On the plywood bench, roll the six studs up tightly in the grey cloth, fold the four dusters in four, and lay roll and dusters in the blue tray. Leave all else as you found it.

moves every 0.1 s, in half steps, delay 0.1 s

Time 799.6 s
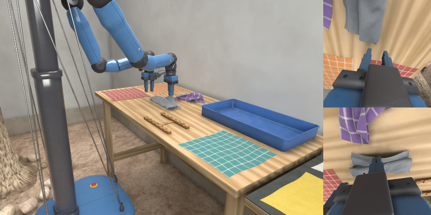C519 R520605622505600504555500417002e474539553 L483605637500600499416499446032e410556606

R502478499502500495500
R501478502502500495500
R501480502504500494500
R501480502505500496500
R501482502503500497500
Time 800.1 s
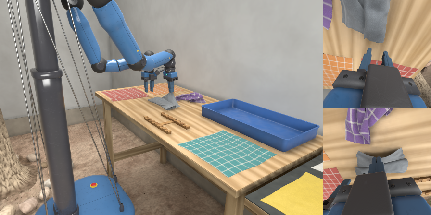C519 R520600622510599507555500417002e472542551 L483605637500600499416499446032e410556606

R503484501502500495500
R502486499
R500488500501500497500
hold
R500496500502500499500
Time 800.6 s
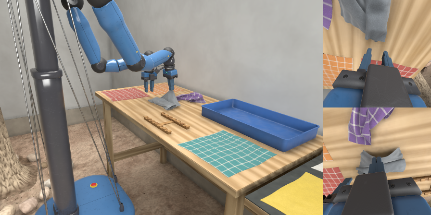C519 R520597623513599509555500417002e471543550 L483605637500600499416499446032e410556606

R500498500
hold
hold
hold
hold
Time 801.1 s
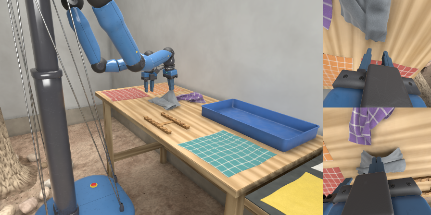C519 R521597623513599509555501417002e470543550 L483605637500600499416499446032e410556606

R497494499 L495496502
R497492497 L488494503
R495490498 L483492505
R495490498501500497500 L479488507
R494488496 L475486509
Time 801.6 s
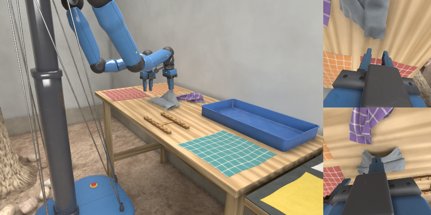C519 R520595622513599510555501417002e470544549 L480603638500600499416499446032e409556606

R493486494 L474486509
R490484493502500499500 L472486510
R490486493 L470486511
R490484493501500497500 L470484511
R490482493501500497500 L470484511
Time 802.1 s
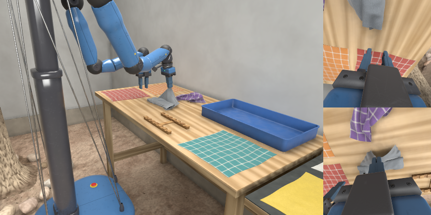C519 R518592621515598511555501417002e468546547 L473599641500600499416500446032e404558605

R490484493501500497500 L472486510
R490484493501500497500 L472486510
R489484494 L475488509
R489482494502500499500 L480490509
R490482493501500497500 L482490508
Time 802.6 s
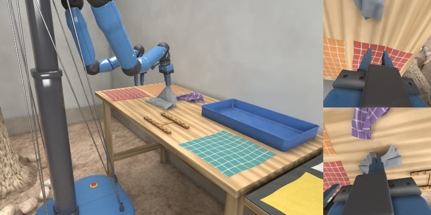C519 R515588619517598512555500417002e466548545 L465596644500600499416500446032e400559604

R490484491501500497500 L486492504
R489484494 L492496501
R491484495502500499500
R493486494501500497500 L500500500
R493488494
